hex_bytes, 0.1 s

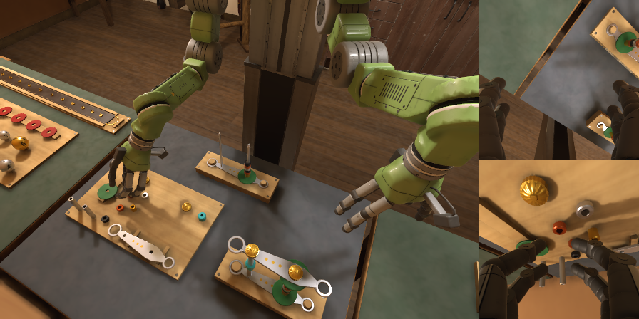R -316 623 407, -46 82 -35, 61 0 -80, 30, tips 18 -23 147, 18 23 147, -18 23 147, -18 -23 147. L 278 459 247, 0 100 0, -99 0 -16, 126, tips 18 74 147, 18 -74 147, -18 -74 147, -18 74 147. Base. Camera 1540, 1 77 64, 100 -1 0

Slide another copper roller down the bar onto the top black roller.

8167FD81D800800800C20800800800800800800800800800800800800800800800800800800000800800800800800800800800800800800800800800800
